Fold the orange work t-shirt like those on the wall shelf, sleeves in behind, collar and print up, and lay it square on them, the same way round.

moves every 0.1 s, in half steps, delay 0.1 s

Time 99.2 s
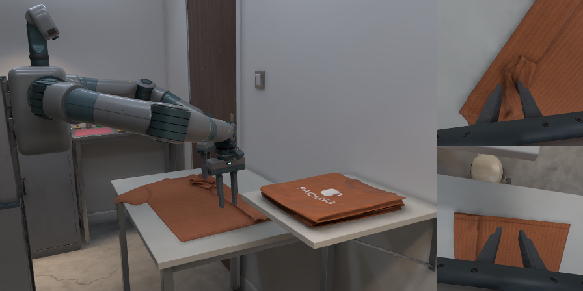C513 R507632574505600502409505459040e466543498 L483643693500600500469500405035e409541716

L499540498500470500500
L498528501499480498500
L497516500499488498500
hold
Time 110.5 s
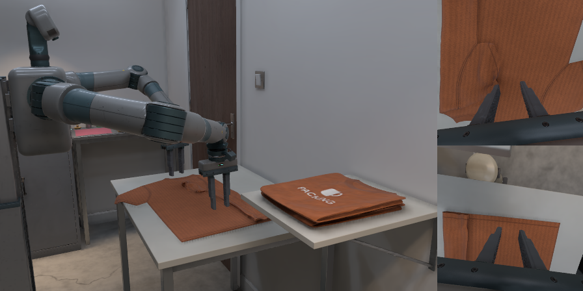C513 R498632569503600501409503459040e463542493 L447634677501600501428501431047e396524731

R433514468498500504500 L388496457498524501500
R434514470498500504500 L388502457498524501500
R436518469 L388510457498522501500
R437520470 L388518457498520501500
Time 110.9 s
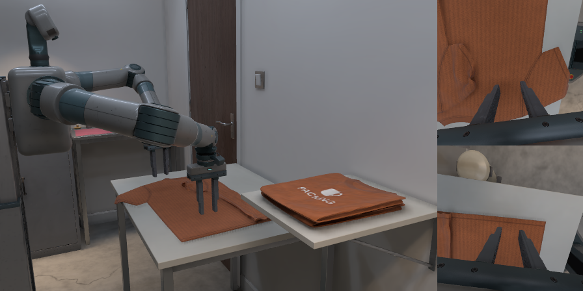C513 R488635564501600501409501459040e460543487 L430633670501600500419501441047e393523734

R440528470 L390530455498520501500e506532498
R443534470498500501500 L394536457500520500500
R445538473 L398544459500518500500
R452538475 L406544462500516500500
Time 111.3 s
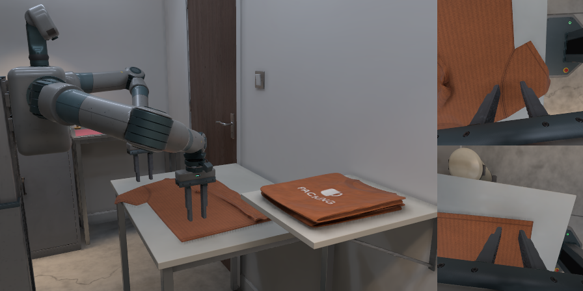C513 R479639559501600500409501459040e456545482 L413637663501600500413500451047e393528734

R461530483 L427538471498512501500
R474522488 L448528479498510501500
R483512493 L470516489
hold
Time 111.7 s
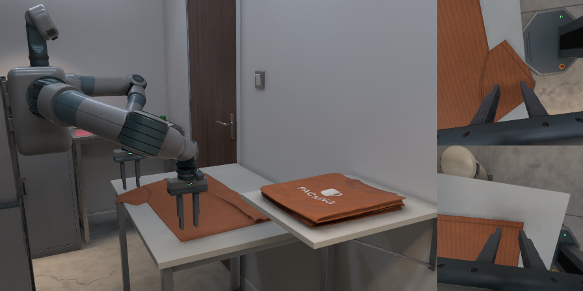C513 R472645556500600500409500459040e453547479 L400644657500600499409500458047e394537732

hold
L497498500
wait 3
R498500501 L495502507
R500504500 L493506514e483510514
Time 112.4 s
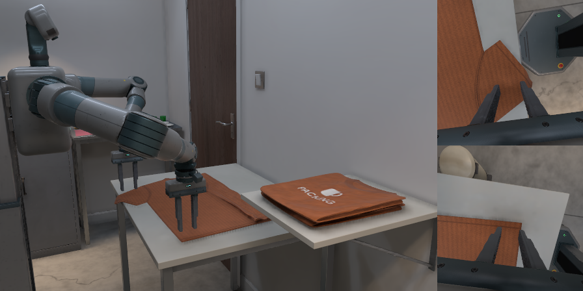C513 R471646555500600500409500459040e453547479 L398645656500600499409500459047e395538732

R499512498 L488512523e467526526
R499516498 L485516529503500500500e464530531
R497520500 L482520531e467526526
R498522501 L485522532e468522525
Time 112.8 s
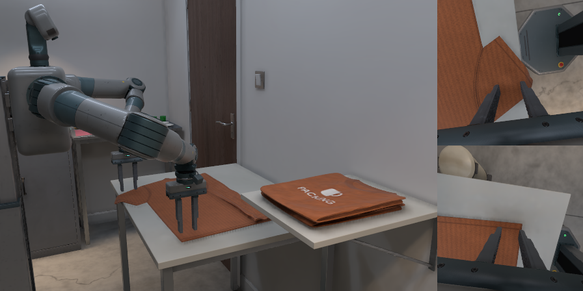C513 R472647555500600500409500459040e453548479 L397646659500600499409500459047e391541735

R497522500 L485526529e464528526
R497520500 L487528525e457542527
R498516501 L489526520e460540524
R498514501 L490522516e472528516
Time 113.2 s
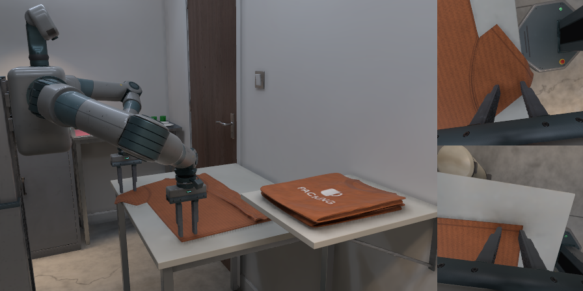C513 R472651555500600500409500459040e453549480 L395650664500600500409500459047e385546739

L494514511
L497506505
hold
hold
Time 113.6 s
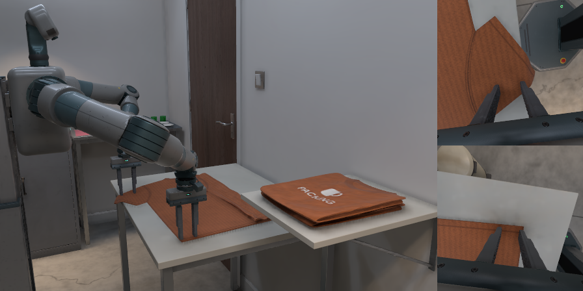C513 R472653555500600500409500459040e454550480 L394653666500600500409500459047e382550741

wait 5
R497500500 L497500500
R497502500 L497502500
R497504500 L497504500
R498506501 L498506501
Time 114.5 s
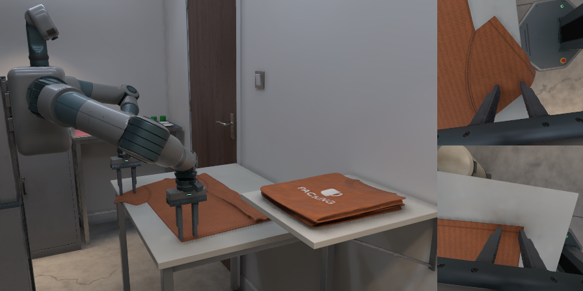C513 R472653555500600500409500459040e453550480 L394653666500600500409500459047e382550741

R498506501 L498506501
R498506501 L497508500
hold
R497504500501500502500
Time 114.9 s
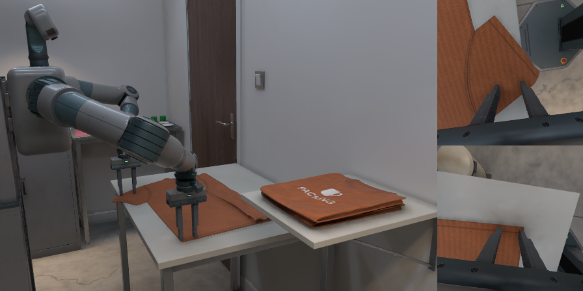C513 R472654555500600500409500459040e454551480 L394654666500600500409500459047e382550741

hold
hold
hold
hold
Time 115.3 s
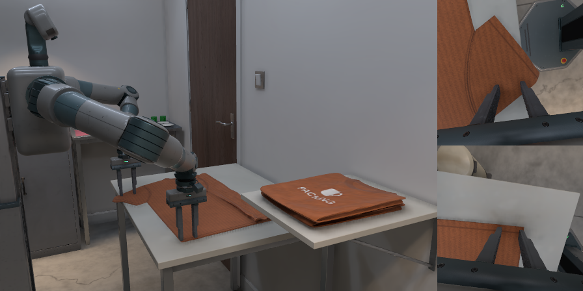C513 R472654555500600500409500459040e453551480 L394654666500600500409500459047e382550741

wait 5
L498504501500500500490
L503504503500500500490
R498504501500500500492 L507504505500500500490
R503504503 L510504505500500500495
R505504503500500500494 L511504506500500500490
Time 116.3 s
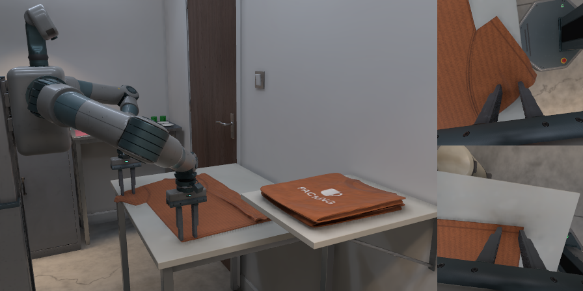C513 R472654555500600500409500459032e453551480 L395654666500600500409500459037e382550741

R507504505 L510504505
R507504505498500501494 L508504506500500500491
R508504506 L508504506
R508504506500500500493 L508504506500500500495
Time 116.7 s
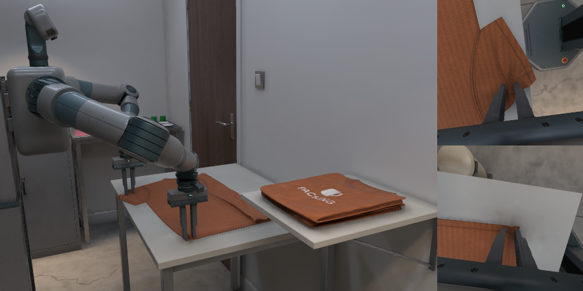C513 R473654556500600500409501459020e454551481 L397654666500600500409500459019e382549741

R510504505 L511504506
R510504505500500500493 L511504506500498500493
R508504503500500500493 L511504506500498500493
R505504503
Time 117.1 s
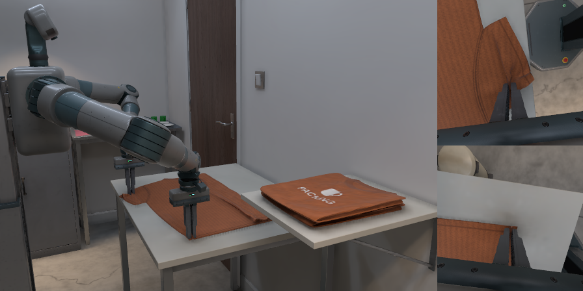C513 R474654557500600500409500459006e455551482 L398654667500600500409500459005e382549741

R504504502 L505504503
R501504502
R500504500500500500490
hold
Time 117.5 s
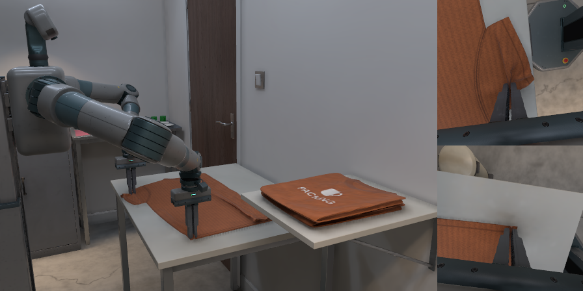C513 R475654557500600500409500459006e455551482 L399654668500600500409500459005e382548741

hold
R497502500500500503500 L498496501
R497500500 L501490502
R498496501 L501478502
R500490500498500504500 L501468502
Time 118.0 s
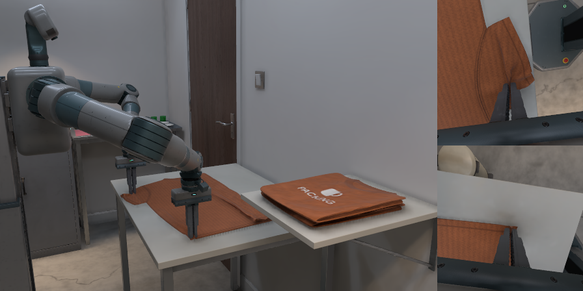C513 R476654557500600500409500459005e455551482 L399653668500600500409500459005e382548741

R500486500 L503460503500502500495
R501482502497500505500 L505456503498502501500
R503480503497500505500 L511450506
R504478505497500505500 L515448508497500503500e497448508
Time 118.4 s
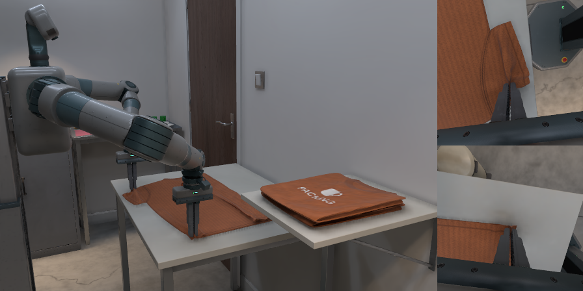C513 R476652557497600499409497459005e456550483 L400647668499600500409499459003e381544742

R505476506498500507500 L520446511498500504500
R508476506497500508500 L525448513
R511478506497500508500 L529450515498500504500
R511480506497500508500 L534452518498500504500
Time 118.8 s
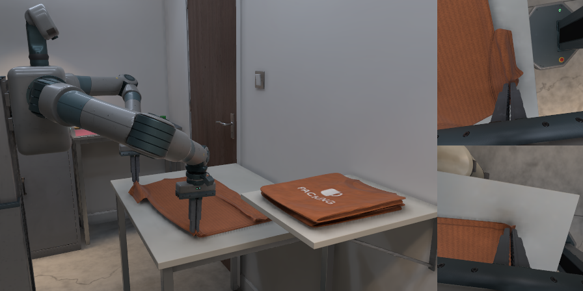C513 R477649558493600498409493459005e457549484 L404639670497600499409497459003e381536743

R514480507495500507500 L538454520497500505500
R514480507495500507500 L541456520497500505500
R515482508495500510500 L544460520497500505500
R515484508495500510500 L545462522497500505500
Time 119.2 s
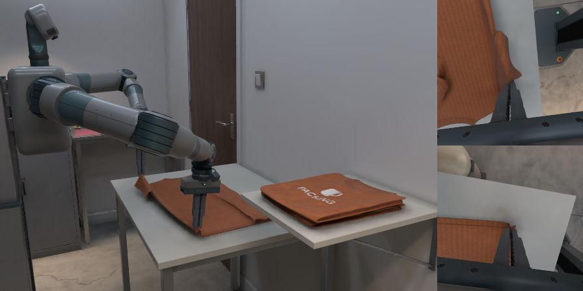C513 R480646559489599495410488459005e459548487 L410632673494600497409494459003e380530744

R516484510495500510500 L548466525497500505500e506472492
R519486510495500510500 L551470525498500507500
R519486510495500510500 L554474525497500505500
R519488510495500510500 L555476527497500505500
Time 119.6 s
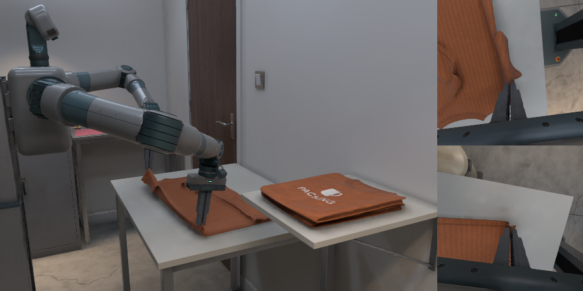C513 R483644560484598493410482459005e461548491 L418627677491599496409490459003e380525744

R519490510495500510500 L556480528497500505500
R520492511495500510500 L556484528498500507500
R520492511495500510500 L557490530498500507500
R520494511495500510500 L559494528498500507500
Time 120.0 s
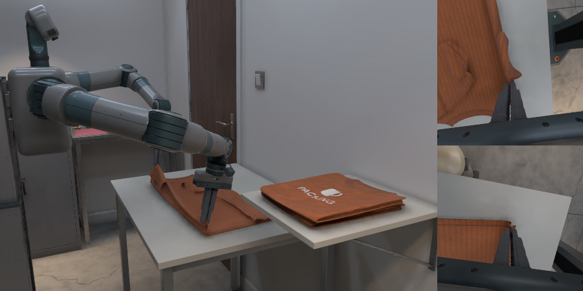C513 R486642562478597490412476460005e464548496 L428624681487599494410486460003e382523742

R519496510495500510500 L558498527495500507500
R519498510495500510500e521502548 L556502528495500507500e528512478
R519500510495500510500 L553506528495500507500
R519500510494500511500 L553510528498500507500
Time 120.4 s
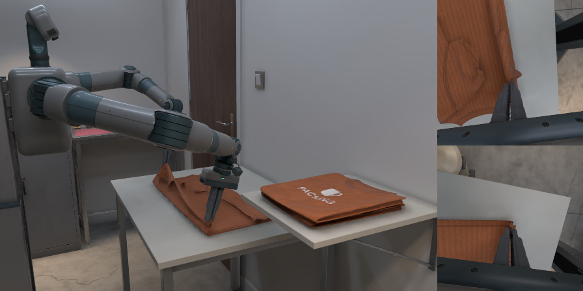C513 R490642564473595488413470461004e467549502 L437624686483598492410481460003e386525740

R519502510494500511500 L552516526498500507500
R518504511494500511500 L551520525497500508500
R516506510495500512500 L549524523497500508500
R515508508496500511500 L547526523497500508500
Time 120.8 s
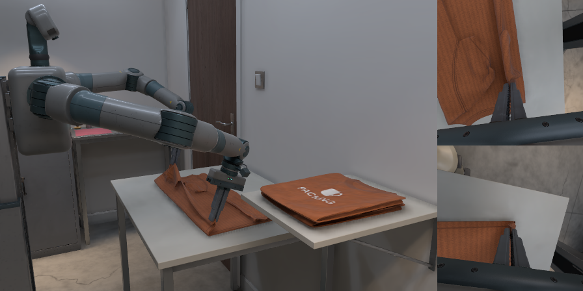C513 R493643565467593485415463462004e470549509 L446626690478597490411476460003e391528736

R514508507496500511500 L542530521497500508500
R512510508495500510500 L538532520497500508500
R511510506494500511500 L534536518497500508500
R509512508494500511500 L532536515497500508500
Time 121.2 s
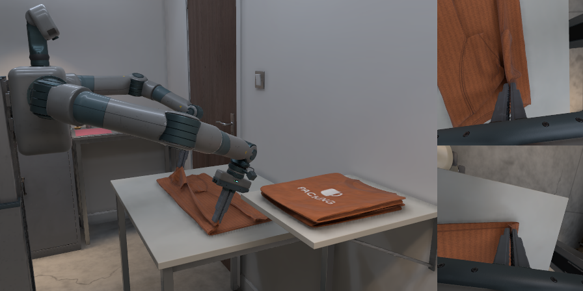C513 R496645566461590483418457463004e471552515 L453631693473596488413470461003e396534731

R508512506494500511500 L526538515
R507510505495500510500 L522536510497500505500
R503510503497500508500 L516534510497500505500
R501510502497500508500 L512532508497500505500
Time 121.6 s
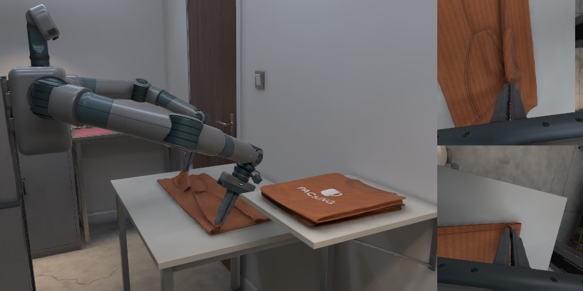C513 R498647567455587480420451464004e473555523 L458637695469594486414466461003e401540725

R500510503495500507500 L508528506498500507500
R501508502495500507500 L505524503
L503520503498500504500
R500502500498498504500 L501514502
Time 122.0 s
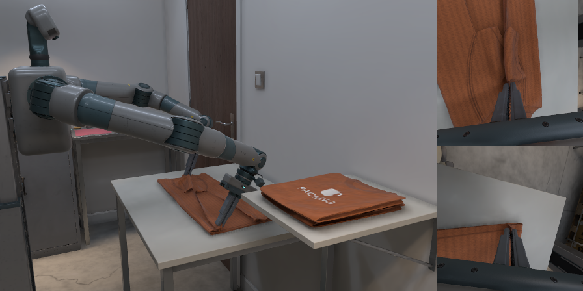C513 R498649568452585478423447466004e473557528 L460642696466593485415463462003e404546720

L500508500498500501500
R497500500
R497498500500500500500 L497500500
hold
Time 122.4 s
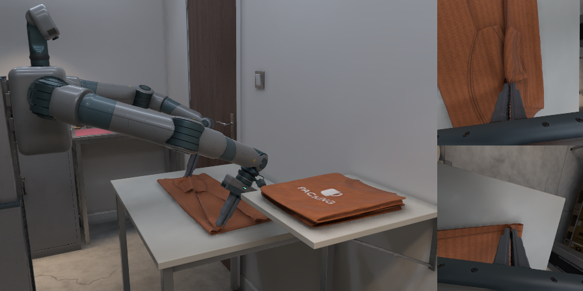C513 R498649568451584478424446465004e473558530 L460644696465592484416462462003e405548719

hold
hold
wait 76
R498498501 L497502503
R498500501 L497506503
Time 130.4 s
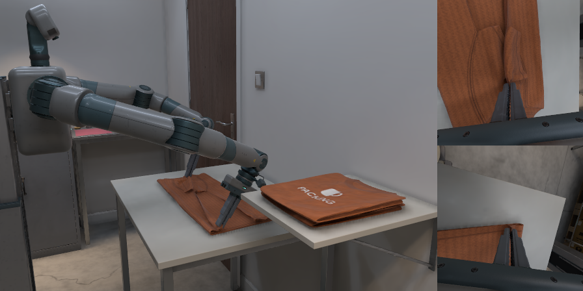C513 R498649568451584478423446465004e473558530 L460644696465592484416462462003e405548719

L498510504
R497500503 L498512504
R500500503 L498510504
L498508504502500499500
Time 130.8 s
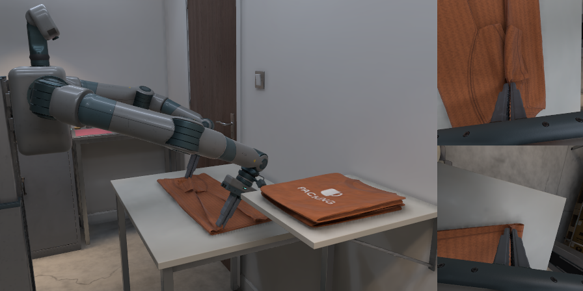C513 R499649568451584478423446465004e473558530 L460646697465592484416462462003e406549718

L497506503
hold
hold
hold
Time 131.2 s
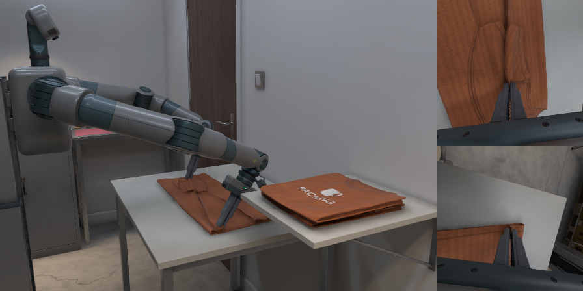C513 R499650568451584478423446465004e473558531 L460647697465593485416462462003e406550718

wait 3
R498496501498500501526 L500496500500500500534
R498494501 L500494500
hold
L500494500
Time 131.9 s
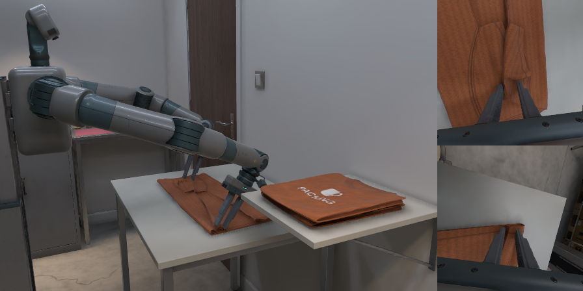C513 R499649568450584478424445465031e473559532 L461647697465593485416462462037e406550718

hold
hold
hold
R498494501
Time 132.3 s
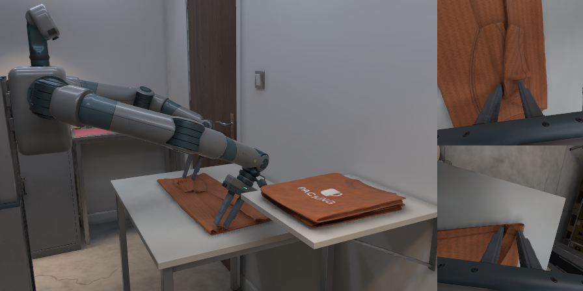C513 R499649568450584477424445466030e473558532 L461646697465593485416462462037e406549717

R501484502502500496500 L498490501502500496500
R505468503504502489500 L498478501502500493500
R507450505507504481500e501454449 L500464503505500488500
R507434508510506472503 L500454503505500485500e482454531
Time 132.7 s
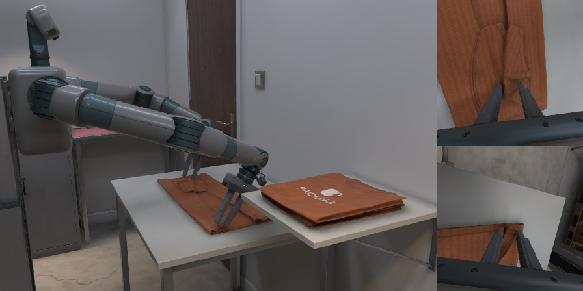C513 R500647569452585478422448465030e473557530 L461645697467593485415464462037e405548718

R504430510512508468500 L498454501508500482500
R498432513511512467503 L499456498509500479500
R490438519511514467500 L496462495509500479500
R483444523511516467503 L492466494509500479500
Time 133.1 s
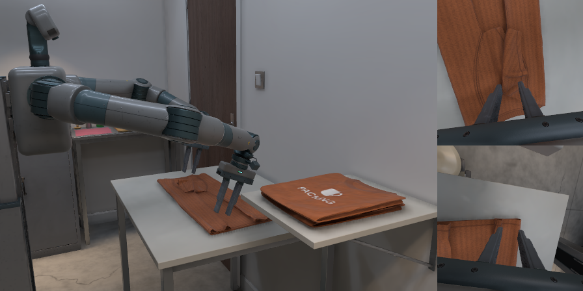C513 R501637570467593485413464467036e473548518 L462638697477597490412475460037e402540725

R474452528511516467500 L489470491509500479500
R468462528511516467500 L484476488507500481500
R467474526508512472500 L485484486507500483500
R473484521506510479500 L487490488505500488500
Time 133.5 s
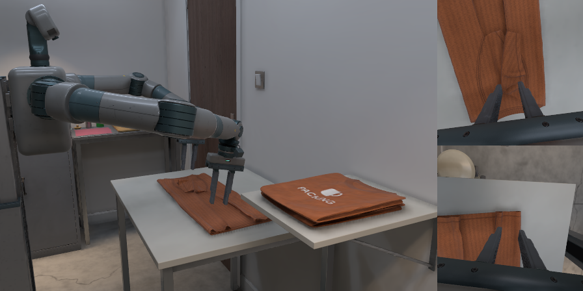C513 R497630574485599493405483473039e470542506 L460634696488599495410487459037e397533730

R482490516505506488500 L491496492
hold
hold
hold
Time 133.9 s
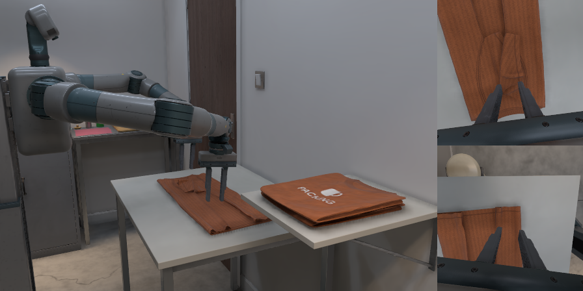C513 R495628577492600496403491476039e468541503 L459633695492600497409491459037e395531732

hold
B500504500
R497498500 B500517500
B500533500
B500545501
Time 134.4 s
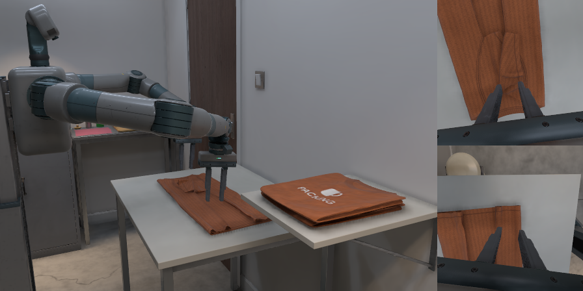C513 R494629578492600497403491476039e467541505 L459633696492600497409491459037e394531734

B500548501
B500542501
B500527501
hold
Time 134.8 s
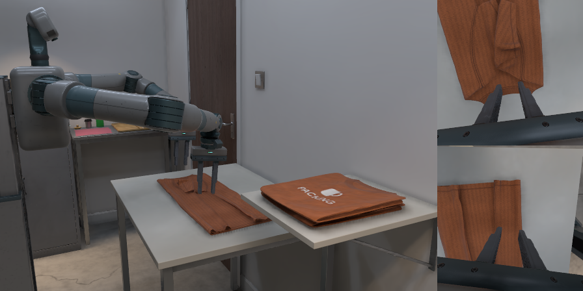C513 R486628597492600496403491476039e460541522 L450633715492600496409491459037e386531751

hold
hold
hold
hold
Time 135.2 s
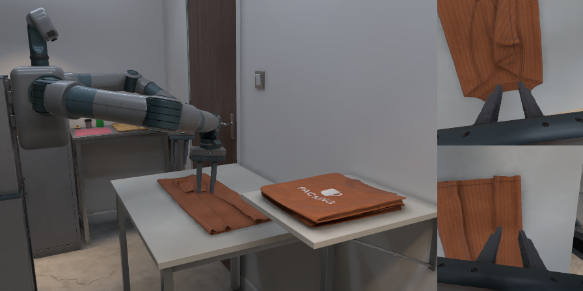C513 R486629597492600496403491476039e459541523 L450633715492600497409491459037e385531753

hold
hold
hold
hold
